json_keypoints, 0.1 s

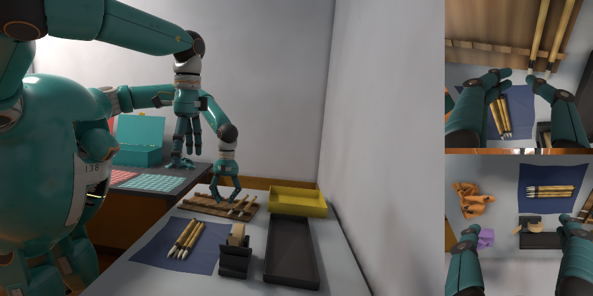R 463 -164 292, 0 0 -100, 0 100 0, 126, tips 0 -75 146, 12 74 147, -12 74 147. L 512 183 71, 1 -1 -100, 99 -15 1, 22, tips 0 20 146, 12 -19 146, -12 -19 147. Base. Camera 640 -789 420, -15 98 -17, 99 15 5
{"right": {"points": [463.1, -164.5, 412.2, 463.3, -237.5, 292.2, 463.3, -91.4, 292.2], "thumb": [0.0, -74.9, 145.6], "index": [11.5, 73.6, 146.7], "middle": [-11.5, 73.6, 146.7]}, "left": {"points": [511.4, 183.5, 191.4, 532.9, 179.5, 71.5, 491.2, 186.0, 71.2], "thumb": [0.0, 20.2, 145.5], "index": [11.5, -19.2, 146.4], "middle": [-11.5, -19.1, 146.9]}, "base": [0.0, 0.0, 0.000]}

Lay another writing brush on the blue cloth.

{"right": {"points": [463.2, -164.2, 412.1, 463.3, -237.3, 292.1, 463.4, -91.2, 292.1]}, "left": {"points": [530.8, 223.1, 192.4, 552.3, 219.6, 72.4, 510.5, 227.3, 72.3], "thumb": [0.0, 19.5, 145.5], "index": [11.5, -18.5, 146.3], "middle": [-11.5, -19.2, 146.8]}, "base": [-0.1, 0.0, 0.000]}
